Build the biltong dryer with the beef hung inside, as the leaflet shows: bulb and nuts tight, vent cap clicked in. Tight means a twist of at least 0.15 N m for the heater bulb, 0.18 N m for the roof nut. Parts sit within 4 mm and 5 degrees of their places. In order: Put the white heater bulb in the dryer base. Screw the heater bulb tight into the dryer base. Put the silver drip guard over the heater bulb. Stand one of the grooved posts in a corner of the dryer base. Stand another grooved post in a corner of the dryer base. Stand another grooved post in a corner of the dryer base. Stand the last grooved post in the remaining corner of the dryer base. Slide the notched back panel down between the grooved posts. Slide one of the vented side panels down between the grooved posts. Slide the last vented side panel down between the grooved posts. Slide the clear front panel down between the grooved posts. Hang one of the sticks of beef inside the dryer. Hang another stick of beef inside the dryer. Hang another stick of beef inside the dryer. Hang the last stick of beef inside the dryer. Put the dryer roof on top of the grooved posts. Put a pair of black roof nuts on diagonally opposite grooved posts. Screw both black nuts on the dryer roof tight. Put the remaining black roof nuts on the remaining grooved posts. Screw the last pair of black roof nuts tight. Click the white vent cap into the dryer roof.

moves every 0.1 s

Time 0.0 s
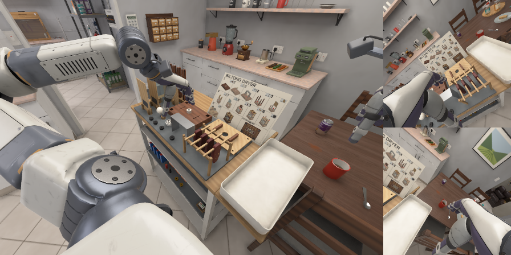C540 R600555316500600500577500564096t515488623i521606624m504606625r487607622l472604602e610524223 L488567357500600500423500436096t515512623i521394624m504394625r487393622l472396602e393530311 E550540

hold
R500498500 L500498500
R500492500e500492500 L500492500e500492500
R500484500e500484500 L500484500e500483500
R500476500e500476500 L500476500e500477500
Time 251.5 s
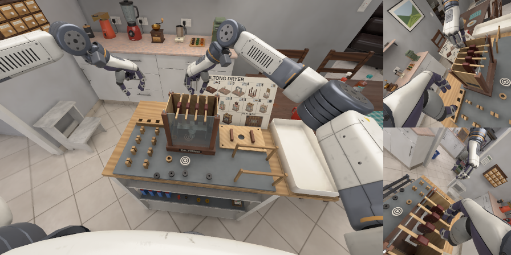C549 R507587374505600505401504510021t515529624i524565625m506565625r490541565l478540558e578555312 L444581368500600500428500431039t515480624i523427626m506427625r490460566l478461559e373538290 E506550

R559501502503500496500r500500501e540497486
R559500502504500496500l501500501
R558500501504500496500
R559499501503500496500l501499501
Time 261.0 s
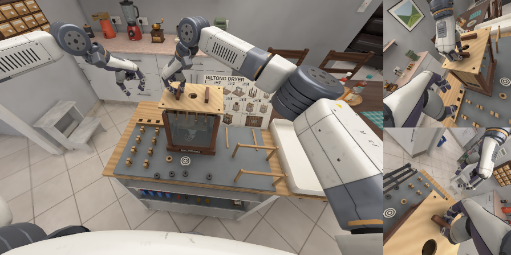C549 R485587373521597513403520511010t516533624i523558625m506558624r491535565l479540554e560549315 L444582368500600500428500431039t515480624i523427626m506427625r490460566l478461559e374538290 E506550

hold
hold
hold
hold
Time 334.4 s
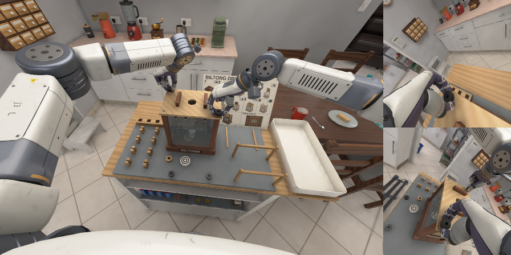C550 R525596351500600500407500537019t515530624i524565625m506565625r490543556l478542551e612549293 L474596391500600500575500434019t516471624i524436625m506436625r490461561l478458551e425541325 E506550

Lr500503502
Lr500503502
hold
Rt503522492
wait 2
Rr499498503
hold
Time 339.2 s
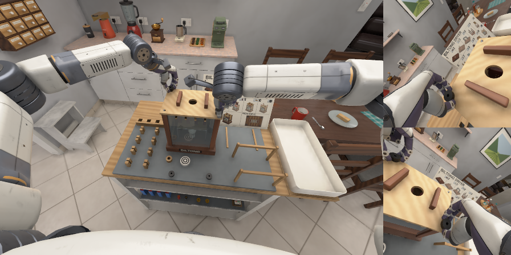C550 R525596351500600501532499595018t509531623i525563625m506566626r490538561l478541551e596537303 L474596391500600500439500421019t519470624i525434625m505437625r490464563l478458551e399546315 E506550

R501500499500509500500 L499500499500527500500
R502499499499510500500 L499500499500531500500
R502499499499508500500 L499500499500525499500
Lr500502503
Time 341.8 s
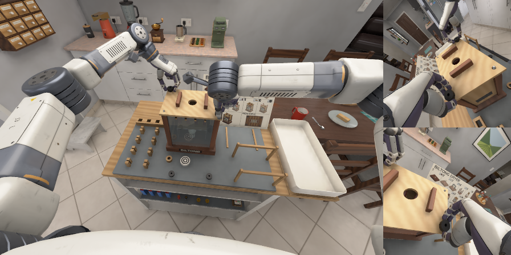C549 R525595351500600501544499590026t507525624i524564625m506569625r490538561l478541551e594537304 L474595392500600500401500511025t522471624i525428626m504435625r490467567l478458551e418554324 E506550

Rt507493500m500505500r500500502l500499503 Lt494510500i499497500m501488500r500495499l501503505
Rt507496500l501498506 Lt494506500i499500500m502493500r500496498l500502506
Rr500501501l500499503 Li500502500m501499500r500496500
Rr500501501l500500503 Lr500498500l500500503
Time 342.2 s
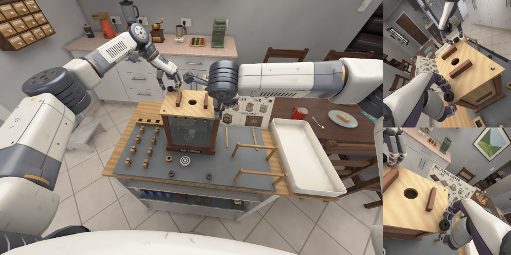C549 R525595351500600500543500590039t514519624i524574625m506574625r490538563l479540556e594537304 L474596391500600500401500512040t516480624i524425626m506425625r490462566l478461557e418554324 E506550

Rt501501501r500501501l500500502
Rr500501501 Lr500499500l500500502
R500498500i499500500r500501501 L500498500
R500489500r500501501l500500501 L500490500l500500501
R500479499500499500500 L500480499500499500500
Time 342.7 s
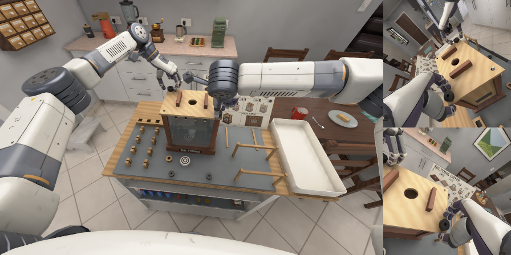C549 R525594351500600500543500590038t515520625i524574625m506574625r490540565l478540558e594536304 L474594391500600500401500512039t515480624i524426625m506426625r490460566l478461559e418553324 E506550

R499472495500495500500r500500501 L500473496500496500500
R498471489500490500500l501499501e509484491 L499471492500491500500e482485494
R497480482500484500500e513488489 L499479488500486500500
R495490478500479500500e518495488 L499489484500482500500
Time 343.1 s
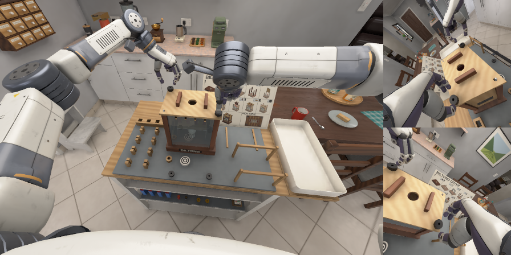C549 R524584348500600500532500595038t515520625i523574625m506574625r490540566l479539560e597531301 L474584389500600500400500501039t515480624i524426625m506426625r490460566l478461560e412548322 E506550

R494498473500474500500e523502486 L499497480500478500500
R494501469500469500500e524505484 L499499478500474500500
R494504466499467500500e526508483 L499500474500471499500
R494509465499466500500e526511483 L500499472500468499500
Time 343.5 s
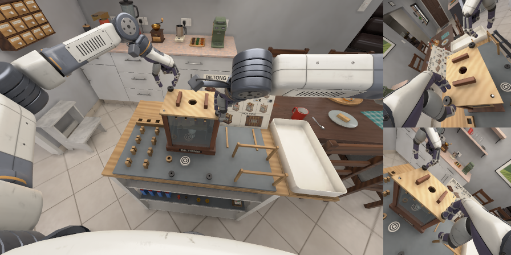C550 R522584336501600500494500600038t515520625i523574625m506574625r490540566l479539560e606532295 L473584381499600500405499469039t515480624i524426625m506426625r490460566l478461560e398547314 E506550

R495521468499470500500e523517486 L500499470500466499500
R495534474500475501500e518523490 L500499470500466500500
R497548485500485501500 L499501471499466500500
R499556495500493500500 L499501472499466499500
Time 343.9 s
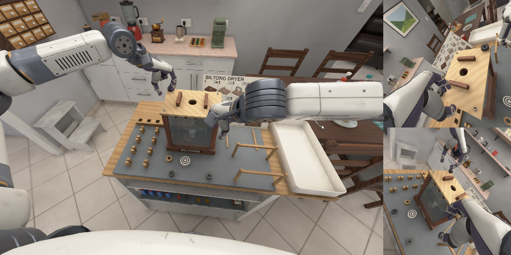C549 R520596327500600501462499592038t515520625i523574625m506574625r490540566l479539560e613541292 L473584370499600501428500431039t515480624i524426625m506426625r490460566l478461560e388542307 E506550

R500563499499498500500 L499501472499466499500
R500563500e498537504 L499500471500466500500e496495496
R500562497e497537503 L499499471500466500500e504489501
R500561494e497537501 L500499471500466500500
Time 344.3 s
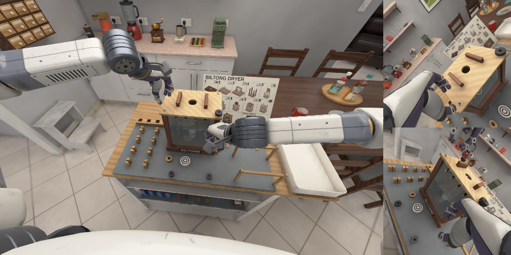C549 R520619326500600500460500592038t515520625i523574625m506574625r490540566l479539560e612555293 L472584358500600501465501406039t515480624i524426625m506426625r490460566l478461560e386538304 E506550

R499561490e496541499 L500500471499466500500
R499559487e495540497 L500501472499466500500
R499557484e494539495 L500501473499467501500
R498551482e494536494 L500500476499470501500
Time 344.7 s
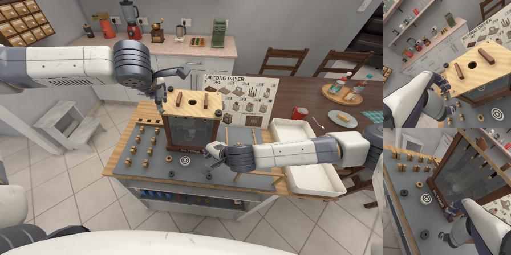C549 R520643321500600500460500592038t515520625i523574625m506574625r490540566l479539560e610570292 L472584347501600501509501400039t515480624i524426625m506426625r490460566l478461560e391533308 E506550

R499541485e495529494 L500500479499475501500
R499527490 L500500483499480500500
R500514495 L499500488499486500500
L499501492499491500500
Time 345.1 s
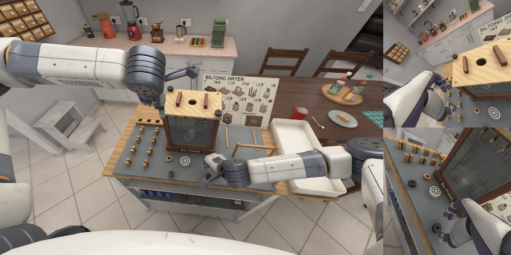C549 R519655317500600500460500592038t515520625i523574625m506574625r490540566l479539560e608579291 L472584341501600501537501407039t515480624i524426625m506426625r490460566l478461560e398531312 E506550

L500501496499496501500
hold
hold
hold
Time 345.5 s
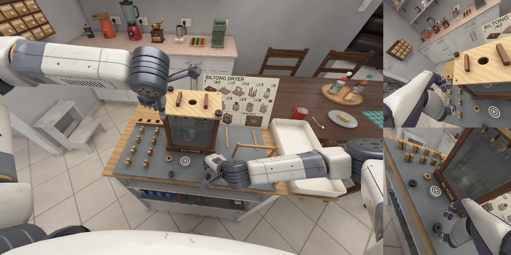C549 R519655317500600500460500592038t515520625i523574625m506574625r490540566l479539560e608579290 L472584340500600500540500408039t515480624i524426625m506426625r490460566l478461560e399530312 E506550

hold
R500507500
R500514500
R501521499
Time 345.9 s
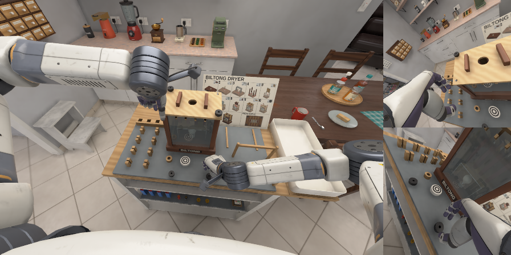C549 R519658317500600500460500592038t515520625i523574625m506574625r490540566l479539560e608581290 L472584340500600500540500408039t515480624i524426625m506426625r490460566l478461560e399530313 E506550

R500522499
R501521499e496509499
R500516499e496507500
R500508500
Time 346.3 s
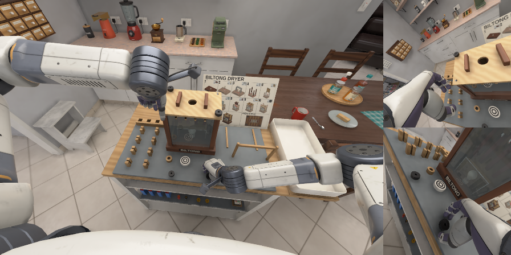C549 R519665316500600500460500592038t515520625i523574625m506574625r490540566l479539560e607584289 L472584340500600500540500408039t515480624i524426625m506426625r490460566l478461560e399530312 E506550

R500503500
hold
hold
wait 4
Rt500512500i500489501m500488500
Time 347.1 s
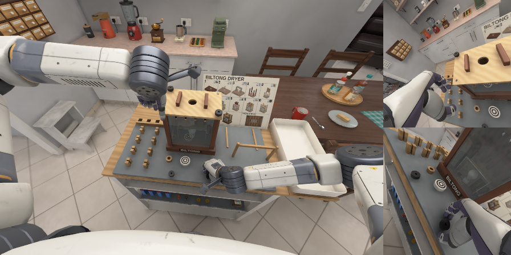C549 R519665316500600500460500592038t515521625i523573625m506573625r490540566l479539560e607585289 L472584340500600500540500408039t515480624i524426625m506426625r490460566l478461560e399530312 E506550

hold
Rt500506500i500492500m500494500
Rt501504499i500497499m500498499
Rt501513496i499494498m500495497r500501498l500500498
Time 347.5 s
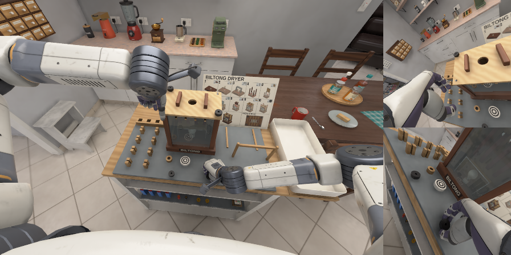C549 R519665316500600500460500592023t515527625i524565626m506565626r490540566l479539560e607585289 L472584340500600500540500408039t515480624i524426625m506426625r490460566l478461560e399530312 E506550

Rt502521493i499491497m500491496r500500497l500500497
Rt502519494r500500497l501500497
Rt502519494i499490497m500491497r500500497l501500497
R500494500i498489497m499490497r500500497
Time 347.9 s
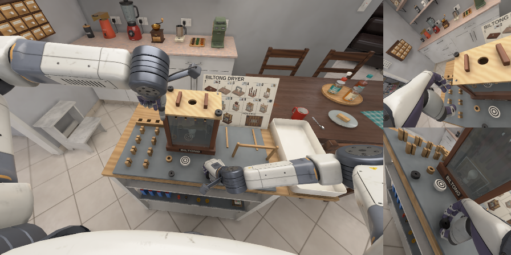C549 R519665316500600500460500592020t515530624i524565626m506565625r490540562l479539556e607585289 L472584340500600500540500408039t515480624i524426625m506426625r490460566l478461560e399530312 E506550

R500484500t502519494r500500497l500500498
R500471503r500500497l500500498
R500460506e506474507
R500451511t502518495m500492497r500501497l500501498
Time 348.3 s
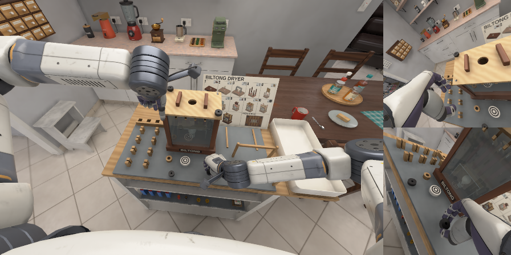C549 R520654318500600500460500592020t515530624i524565626m505564625r491540559l479539554e608580290 L472584340500600500540500408039t515480624i524426625m506426625r490460566l478461560e399530313 E506550

R501446516
R501444518e505461507 L500501500
R502443517t502517495i499490497m501493497r499501499l500501499e504458506
R501441513t502516495i499491497
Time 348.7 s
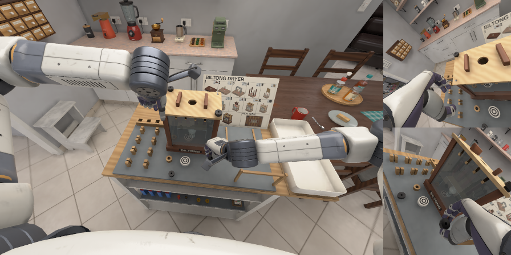C549 R520632324500600500460500592020t515529625i524565626m506564625r490541557l479541552e611565293 L472584340500600500540500408039t515480624i524426625m506426625r490460566l478461560e399531312 E506550

R501440509t501515495m500494497r499501499l500501499
R500441505i498492498r500501499l500501499 L502501494
R500440502e503461498 L507502485e508495503
R500441501t503519494i498490497m500492497r500502499e502461496 L511513479e513490505
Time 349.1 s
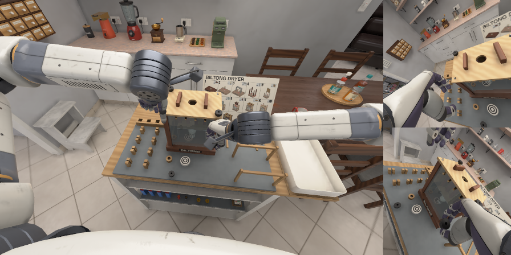C549 R520609326500600500460500592020t514529624i524565626m506564625r490542556l478542551e613551292 L474585336500600500540500408039t515480624i524426625m506426625r490460566l478461560e400530313 E506550

R500440501500499500500t503520494i498488497m500491497e502461494 L511530479500499500500e517498509
R501443507500496500500 L508547484e515514513
R502449517500490500500 L504557492e512527514
R503460528500484500500 L501562498e509533513
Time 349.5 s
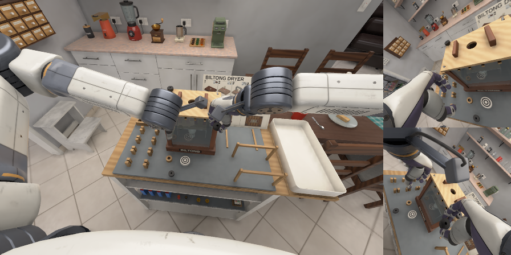C549 R521588330500600500452500588020t515530624i524565626m506564625r490543556l478542551e614537290 L476603331500600500541500409039t515480624i524426625m506426625r490460566l478461560e406533318 E506550

R504476533499481500500t502519494i498489496 L499562501e508534511
R505488536500479500500t502518495m500492497 L500561499e509535510
R505496537500478500500t502517495i499490497 L500560495e510537508
R506499541500475500500 L500560490e507545505
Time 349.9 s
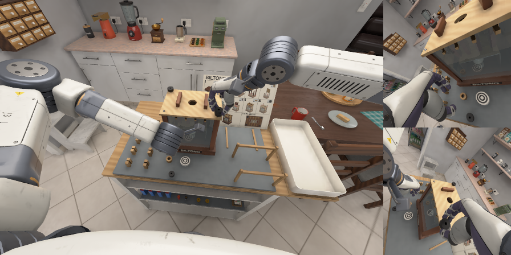C549 R523583344500600500430501571020t515529624i524565626m506564625r490543556l478542551e614537289 L476627330500600500540500409039t515480624i524426625m506426625r490460566l478461560e410547321 E506550

R506500548500471500500t502518494e486520517 L499559485e507547503
R507500554501467500500e477522524 L497555482500500499500e508542500
R507502557501465500500e466524530 L497554479e510537500
R507499556501467500500e457516533 L498544481
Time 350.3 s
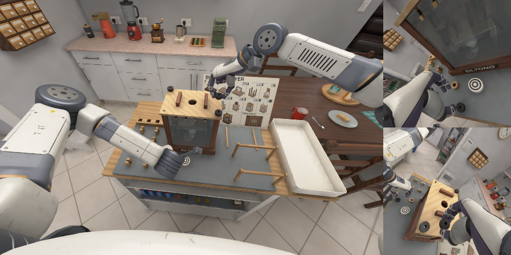C550 R525583364500600500407500535020t515529624i524565626m506564625r490543556l478542551e606544298 L475648323500600500540500409039t515480624i524426625m506426625r490460566l478461560e413564322 E506550

R506500550501470500500e451510532 L499531486
R506500544501473500500 L499519491
R505501536501477500500 L499509495
R504502531501481500500 L499504498
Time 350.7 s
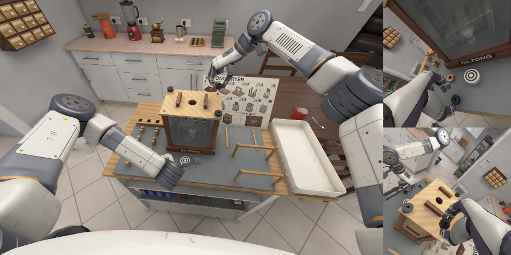C549 R527583380499600500400499501020t515529624i524565626m506564625r490543556l478542551e586548309 L475655319500600500540500409039t515480624i524426625m506426625r490460566l478461560e416571321 E506550

R503507523501486500500
R503512515501492499500
R503512507500496499500
hold
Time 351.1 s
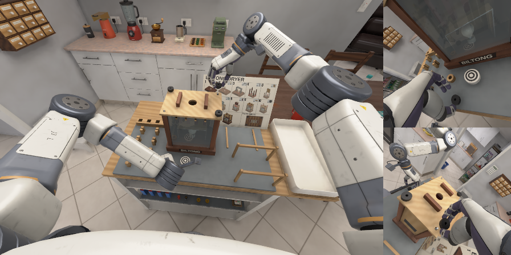C550 R528587385499600500400499490020t515529624i524565626m506564625r490543556l478542551e571548313 L475655320500600500540500409039t515480624i524426625m506426625r490460566l478461560e416571321 E506550

hold
R501500500501500499500
R500500501
hold
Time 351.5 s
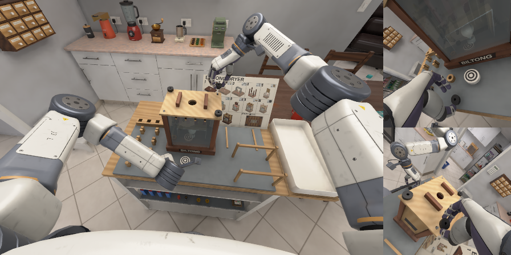C549 R528587385500600501400500490020t515529624i524565626m506564625r490543556l478542551e571548314 L475655320500600500540500409039t515480624i524426625m506426625r490460566l478461560e416571321 E506550

hold
L499507500
L499514500
L498521500e498518495
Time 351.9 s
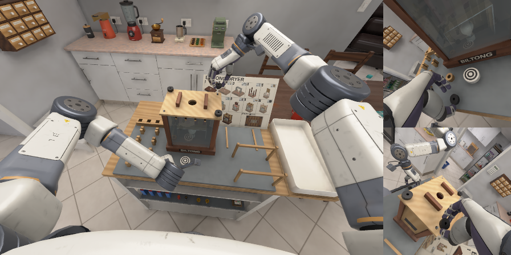C549 R528587386500600501400500490020t515529624i524565626m506564625r490543556l478542551e570548314 L475659320500600500540500409039t515480624i524426625m506426625r490460566l478461560e416572321 E506550

L499522500e495523492
Rt503518495i498489497 L499520500e496521492
L500515500
L500509500
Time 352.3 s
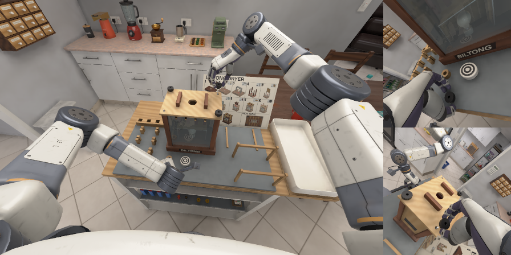C549 R528587385500600501400500490020t515529624i524565626m506564625r490543556l478542551e571548314 L475665320500600500540500409039t515480624i524426625m506426625r490460566l478461560e415579318 E506550

hold
hold
Rt502517495m500493497
hold
Lt500489500i500512500m500511500
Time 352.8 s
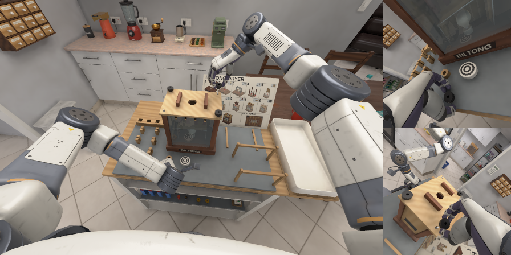C549 R528587385500600500400500490020t515529624i524565626m506564625r490543556l478542551e570548314 L475666320500600500540500409038t515480624i524426626m506427625r490460566l478461560e415580318 E506550

hold
Lt500495500i500505500m500504500
Lt500493499i499503499m500502499r500499499l500500499
Lt501482495i498508497m500507497r500500497l501500498
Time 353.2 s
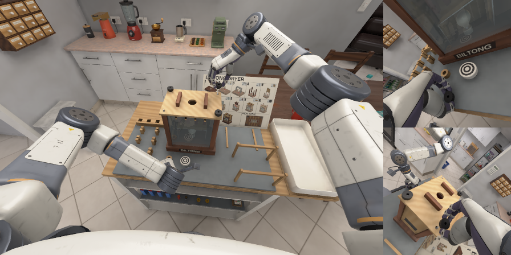C549 R528587385500600500400500490020t515529624i524565626m506564625r490543556l478542551e570548314 L475666320500600500540500409022t515471624i524435626m506434625r490460566l478461559e415580318 E506550

Lt503473490i498514495m499513495l501500497
Lt503474490i498514495m499513495r500500497
Lt503474490i498515495m500514495r500500497l501500497
L500494500r500500497
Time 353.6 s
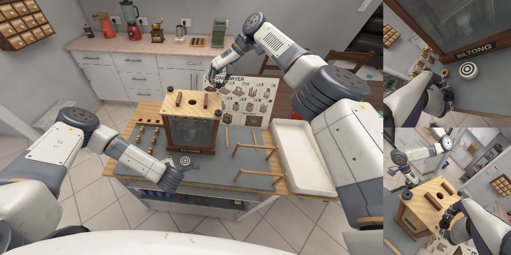C549 R528587385500600500400500490020t515529624i524565626m506564625r490543556l478542551e570548314 L475666320500600500540500409019t516469624i524436625m506435625r490460562l479461556e415580318 E506550

L500484500t502476491m500513495r500500497l500499498
L500472503t502477492i498513496m499512495r500500497l500500498
L501461506t501479492i498512496m499511495l500500498e493475505
L501453512t501480493i498511497m500510496r500499498l500499498e492467506
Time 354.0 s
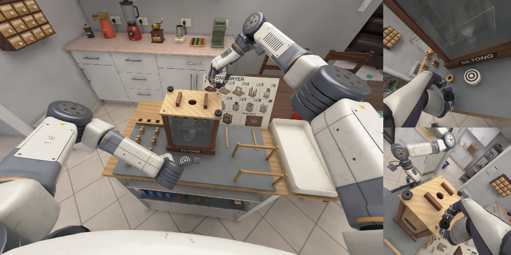C549 R528587385500600500400500490020t515529624i524565626m506564625r490543556l478542551e570548314 L475654321500600500540500409019t515470624i524436625m506436625r491460559l479461553e413575319 E506550

Rt501516496i498490497m500494498 L502448518t501481494e491463505
L502447520t501481494m500509497r499499498l500499499e490465502
L503444520t501482494r499499499l500499499e490463501
L502443516i499510497e491465499
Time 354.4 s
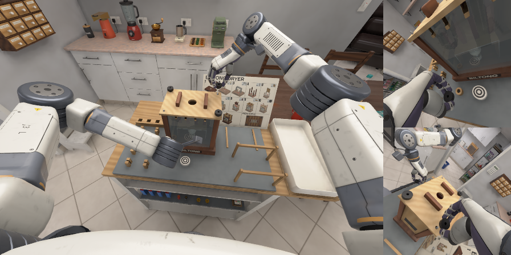C549 R528587385500600500400500490020t515529625i524565626m507564625r490543556l478542551e570548314 L475633329500600500541500409019t515470624i524436625m506436625r490459557l478459551e409561320 E506550

Rt502515495e500499500 L502442512e492465498
Ri498491497 L501442507t501483494r500498499e492465497
Rt501514496m500495498 L500442503e493465495
Rt501516496m500494498 L500441501e494464494
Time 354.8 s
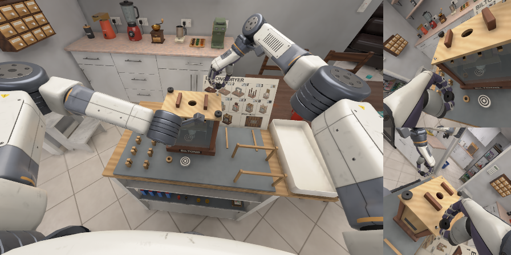C549 R528587386500600501400500490021t515529624i523565625m507564625r490543556l478542551e571547314 L476611331501600500540500409019t515470624i524436625m506436625r490457556l478459551e406547319 E506550

Rt502518495i499490497m499493497 L500443500e496456491
Rt502520494i499489497m499492497 L500442504500497500500t502481494m500509496e500450490
Rt502519494 L499449509500491501500e505448489
Rm500493497 L498459515499485501500e509454490
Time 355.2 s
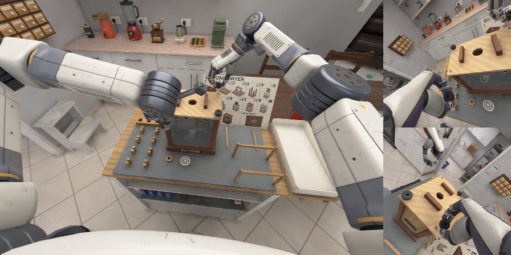C549 R528587386500600501400500490020t515529624i524565626m506564625r490543556l478542551e571547314 L475589333500600500547500412019t515470624i524436625m506436625r490457556l478459551e405529316 E506550

Rt502518495 L497472520499481500500e513462492
L496485521500480500500e515473495
L496492522500480500500e517477497
L496496522500479501500e520480499
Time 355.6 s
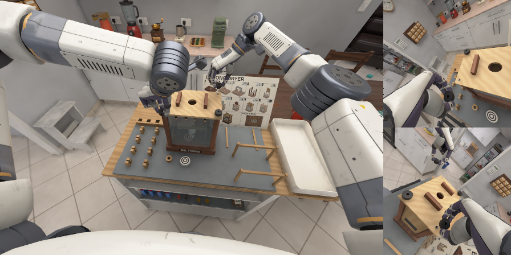C549 R528587385500600500400500490020t515529624i524565626m506563625r490543556l478542551e570548314 L474583341500600499568499427019t515470624i524436625m506436625r490457556l478459551e411517313 E506550

Rt502517495i498490497m500494498 L496498523500478501500e519487502
L495499524501476501500e519495505
Rt502516495 L495500527500474500500e521495505
L495501528500474500500e523494504
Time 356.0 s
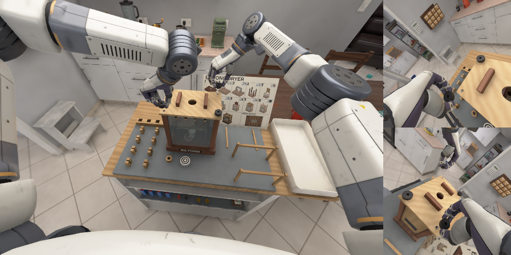C549 R528587386500600501400500490020t515529624i524565626m506564625r490543556l478542551e570548314 L472583351500600499589500453019t515470624i524436625m506436625r490457556l478459551e418513314 E506550

L496503525501477500500e521498505
L497506518501482500500
L497511511500488500500
Rt502517495 L498512506500494500500
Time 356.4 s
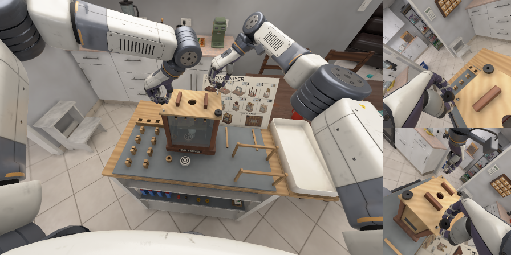C549 R528587385500600500400500490020t515529624i524565626m506564625r490543556l478542551e570547314 L471586357500600500597500474019t515470624i524436625m506436625r490457556l478459551e424514316 E506550

hold
hold
hold
R501506500 L500506499
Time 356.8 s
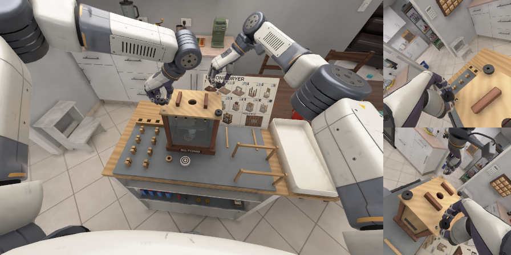C549 R528587386500600501400500490020t515529624i524565626m506564625r490543556l478542551e570547314 L471587358500600500597500475019t515470624i524436625m506436625r490457556l478459551e425515317 E506550

R501511500 L501511498
R501515500 L500516498
R501514501 L501514499
R501512501 L500511499
